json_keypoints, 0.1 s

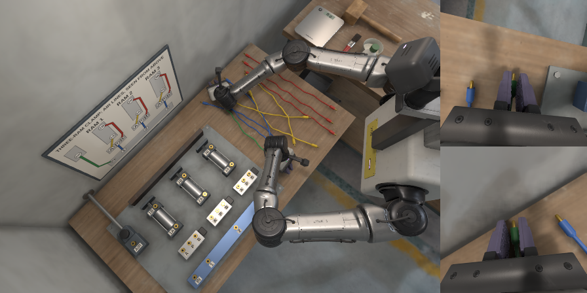R 719 -266 22, 49 -64 -59, -79 -61 0, 18. L 318 70 40, -48 24 -85, 45 89 0, 11. Base. Camera 540 390 1170, 7 -30 -95, -98 -22 0
{"right": {"points": [660.5, -189.0, 93.5, 734.5, -254.1, 22.4, 704.2, -277.3, 22.4]}, "left": {"points": [375.0, 40.6, 141.1, 325.0, 83.5, 39.6, 310.8, 55.7, 39.6]}, "base": [0.0, 0.0, 0.000]}

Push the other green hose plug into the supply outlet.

{"right": {"points": [660.5, -188.9, 92.5, 727.3, -259.5, 21.5, 711.3, -271.7, 21.4]}, "left": {"points": [374.8, 41.0, 141.5, 322.2, 78.8, 40.0, 313.1, 61.0, 40.0]}, "base": [0.0, 0.1, 0.000]}
